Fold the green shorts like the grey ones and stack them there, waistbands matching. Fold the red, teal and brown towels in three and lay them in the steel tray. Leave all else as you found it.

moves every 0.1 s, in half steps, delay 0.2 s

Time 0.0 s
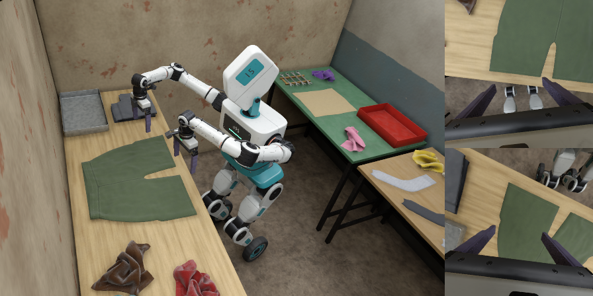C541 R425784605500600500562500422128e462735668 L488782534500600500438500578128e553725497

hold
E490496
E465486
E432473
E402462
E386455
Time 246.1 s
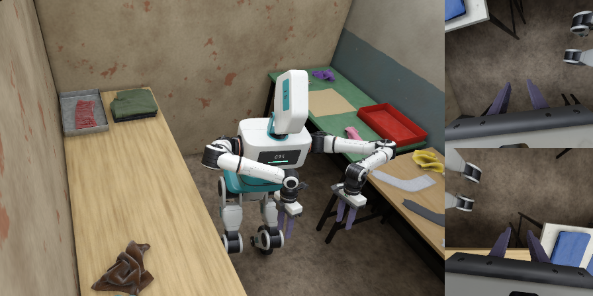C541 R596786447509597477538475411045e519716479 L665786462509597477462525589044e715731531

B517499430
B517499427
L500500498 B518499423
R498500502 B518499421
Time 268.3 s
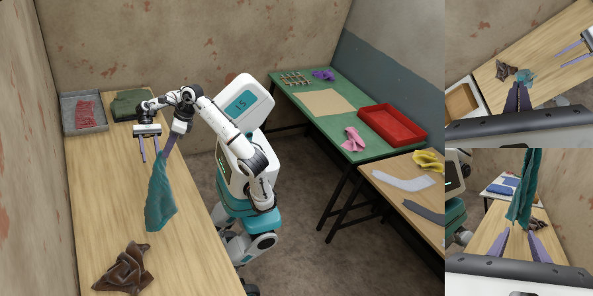C541 R452768519527546416406492466051e481750634 L473714473468594487497513599003e549687446

hold
hold
hold
hold
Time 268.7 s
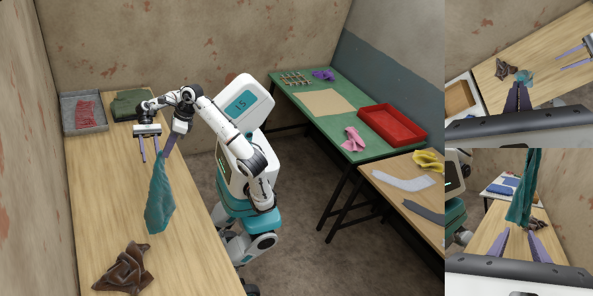C541 R452768519527546416406492466051e481750634 L473714473469594486492512599003e549688446

hold
hold
hold
hold
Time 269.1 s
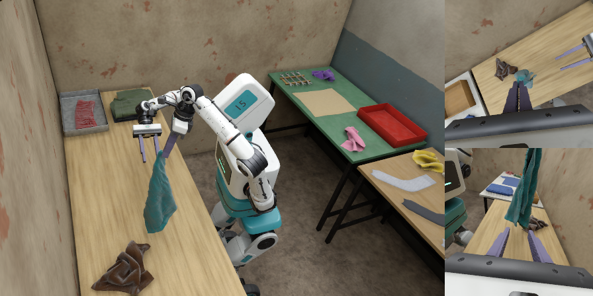C541 R452768519527546416406492466051e481750634 L473714473469594486493512599003e549688446

hold
hold
hold
hold
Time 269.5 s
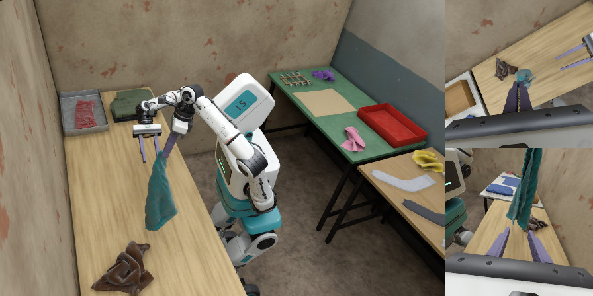C541 R452768519527546416406492466051e481750634 L473714473469594486493512599003e549688446

hold
hold
hold
hold
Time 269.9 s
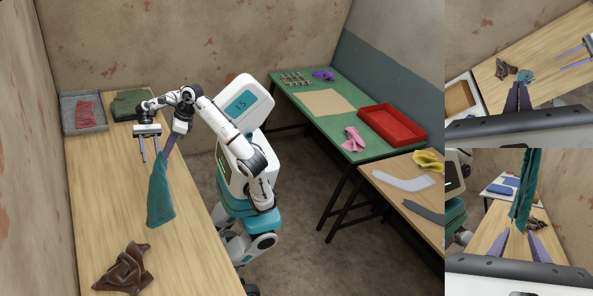C541 R452768519527546416406492466051e481750634 L473714473469594486493512599003e549688446

hold
hold
hold
hold
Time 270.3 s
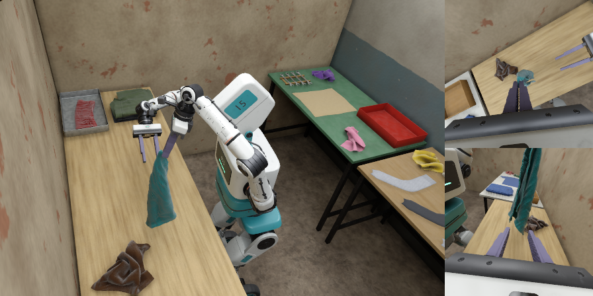C541 R452768519527546416406492466051e481750634 L473714473469594486493512599003e549688446

hold
hold
hold
hold
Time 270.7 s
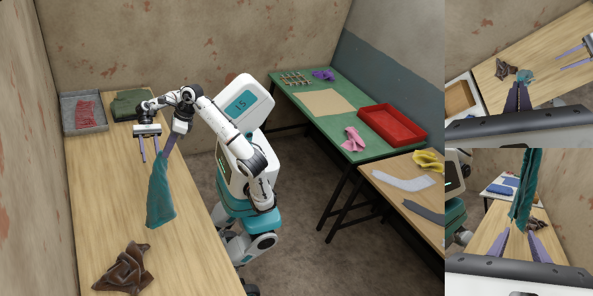C541 R452768519527546416406492466051e481750634 L473714473469594486493512599003e549688446

hold
hold
hold
hold
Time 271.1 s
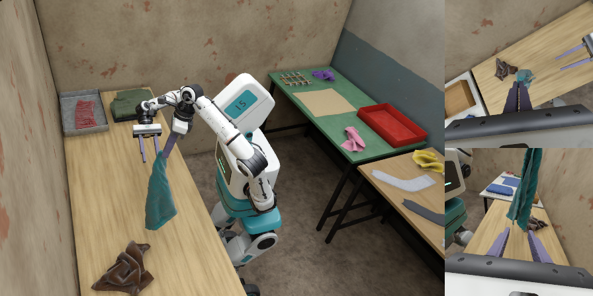C541 R452768519527546416406492466051e481750634 L473714473469594486493512599003e549688446

hold
hold
hold
hold
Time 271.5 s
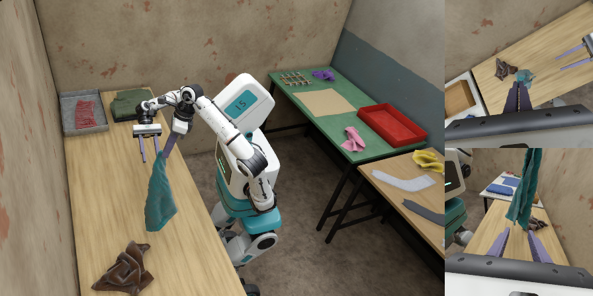C541 R452768519527546416406492466051e481750634 L473714473469594486493512599003e549688446

hold
R500498494500498500500
R498498485499494498497
R495496472499490496500
R492494465500488494500
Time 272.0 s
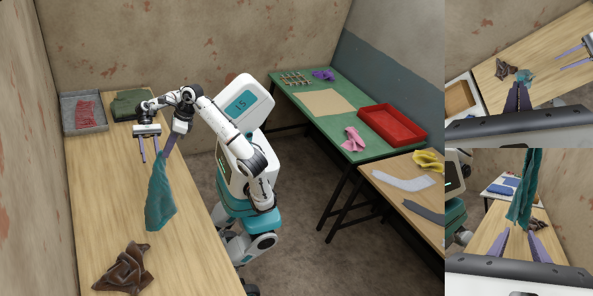C541 R452767518527546416407492465051e480750633 L473714473469594486493512599003e549688446

R492494457498486493496
R492496450498484493493
R495496447498482493500
R497496446496482493496e466496429
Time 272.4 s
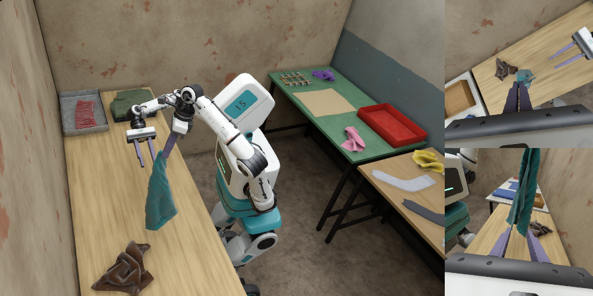C541 R451766511537544418410495457044e473749624 L473714473468594486493512599003e549687446

R503498447496484493500e470498430
R510498447496484493497
R515504448495486495500
R520510454495488495500
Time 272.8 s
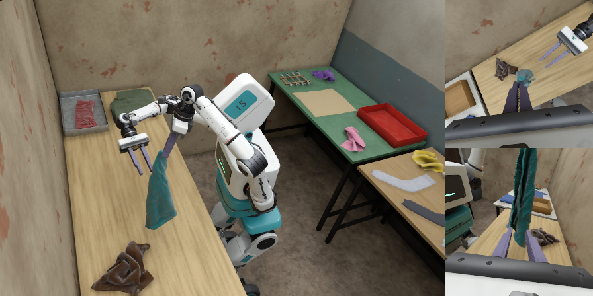C541 R451766498552539424418500443033e465749608 L473714473468594486493512599003e549688446

R522514462497490497500
R520516472496492499500
R515514481498496500500
R511512490498498500497
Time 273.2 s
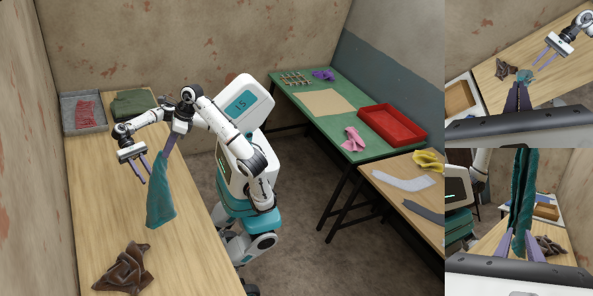C541 R455768488560535428423500436034e461752596 L473714473469594486493512599003e549688446

R507506496500498500497
hold
R500500500
hold
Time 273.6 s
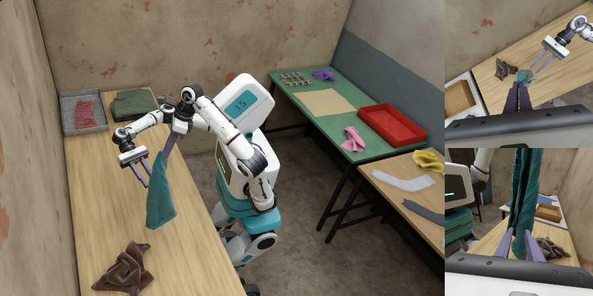C541 R457770486562534429425500434030e461754594 L473714473469594486493512599003e549688446

hold
hold
hold
hold
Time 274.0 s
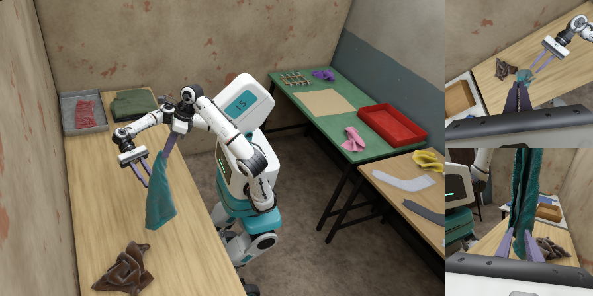C541 R457770486562534429425500434031e461754594 L473714473469594486493512599003e549688446

hold
hold
hold
hold
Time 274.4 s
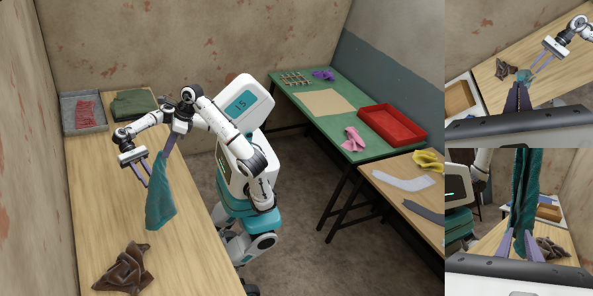C541 R457770486562534429425500434031e461754594 L473714473469594486493512599003e549688446

R506502500
R514506495
R519510488
R521512483
R522512479
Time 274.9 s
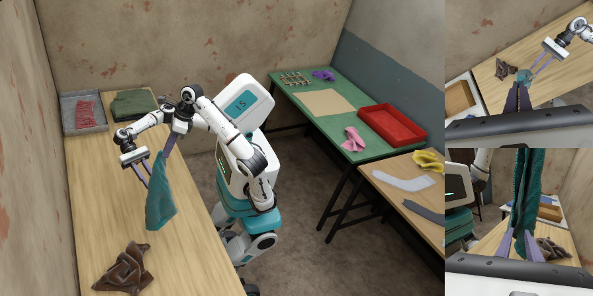C541 R459771485562534429425500434031e461754594 L473714473469594486493512599003e549688446

R521512476
R515510481
R510506486
hold
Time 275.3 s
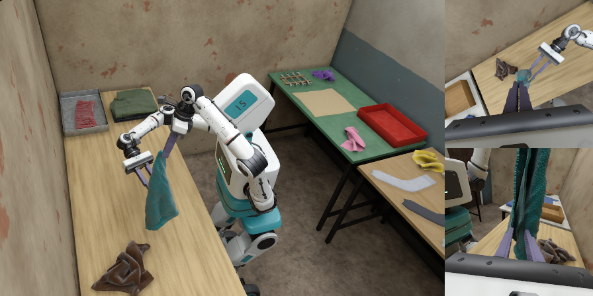C541 R464773481562534429425500434031e461756593 L473714473469594486493512599003e549688446

R500502498
hold
R500500500
hold
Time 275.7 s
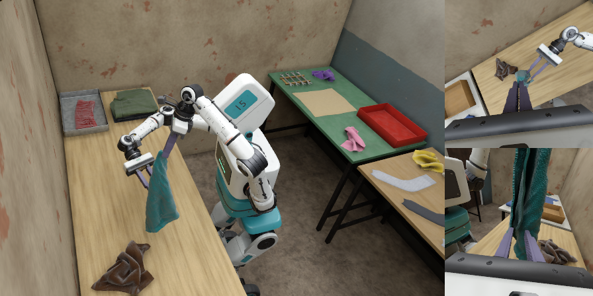C541 R465774479562534429425500434031e460756592 L473714473469594486493512599003e549688446

hold
hold
hold
hold
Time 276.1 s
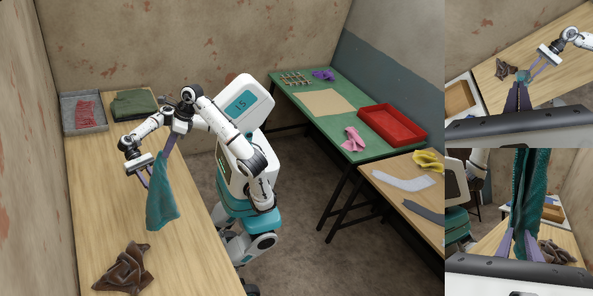C541 R465774479562534429425500434031e460756592 L473714473469594486493512599003e549688446

hold
hold
hold
hold
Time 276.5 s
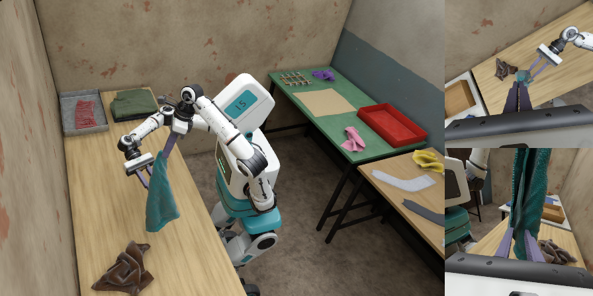C541 R465774479562534429425500434031e460756592 L473714473469594486493512599003e549688446

hold
hold
hold
hold
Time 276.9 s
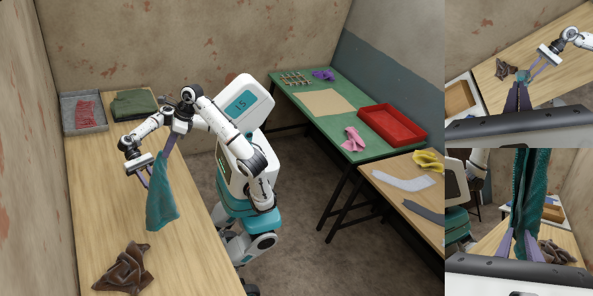C541 R465774479562534429425500434031e460756592 L473714473469594486493512599003e549688446

hold
hold
hold
hold
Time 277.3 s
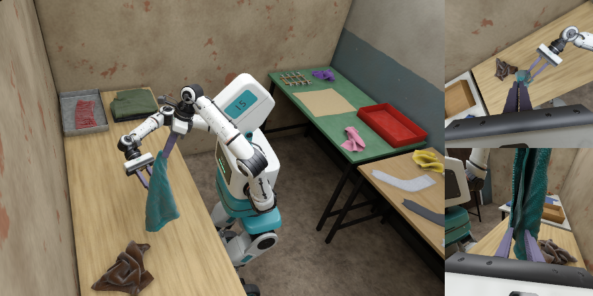C541 R465774479562534429425500434031e460756592 L473714473469594486493512599003e549688446

hold
R498500500500500500488
hold
R498502500
R498504500
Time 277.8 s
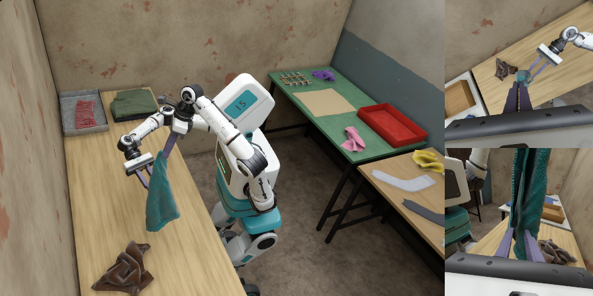C541 R464774479562534429425500434027e460756592 L473714473469594486493512599003e549688446

hold
R500502498
R503502497
R503504495e500492498
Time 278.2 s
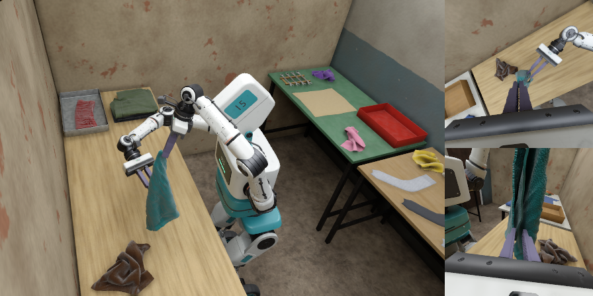C541 R464775479562534429425500434019e460756592 L473714473469594486493512599003e549688446

Re500496500
hold
hold
hold
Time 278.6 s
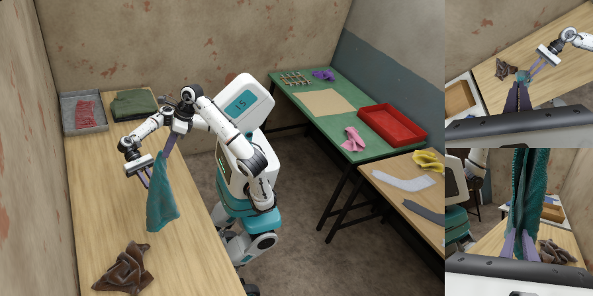C541 R465775478562534429425500434019e460756591 L473714473469594486493512599003e549687446

hold
hold
hold
hold
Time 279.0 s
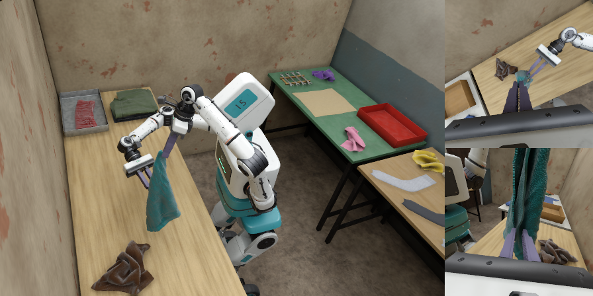C541 R465775478562534429425500434019e460756591 L473714473469594486493512599003e549687445

hold
hold
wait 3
R505500495
R509500490
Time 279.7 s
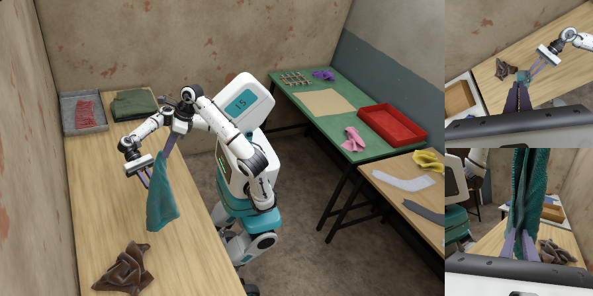C541 R465775478562534429425500434019e460756591 L473714473469594486493512599003e549687445

R512502486
R512502486
R508502492
hold
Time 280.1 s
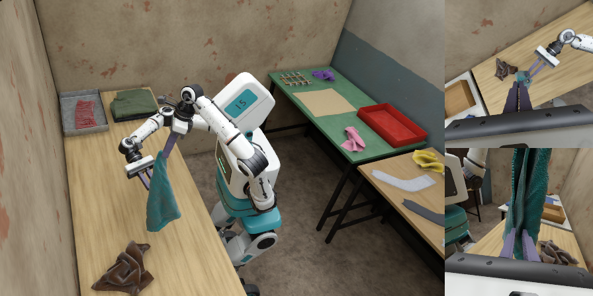C541 R467775476562534429425500434019e460756590 L473714473469594486493512599003e549687445

hold
hold
hold
hold
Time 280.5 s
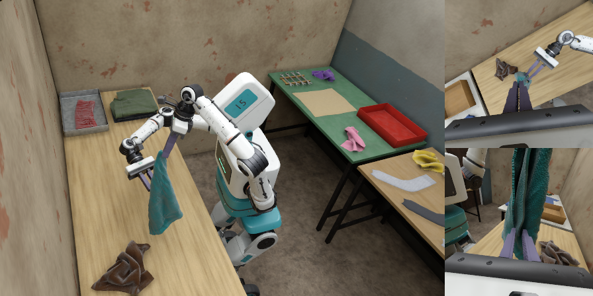C541 R467775476562534429425500434019e460756590 L473714473469594486493512599003e549687445

hold
hold
hold
hold
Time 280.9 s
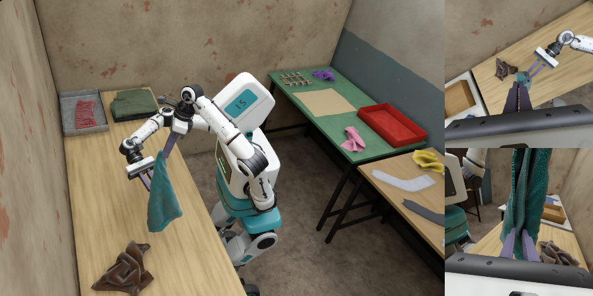C541 R467775476562534429425500434019e460756590 L473714473469594486493512599003e549687445

hold
hold
hold
hold
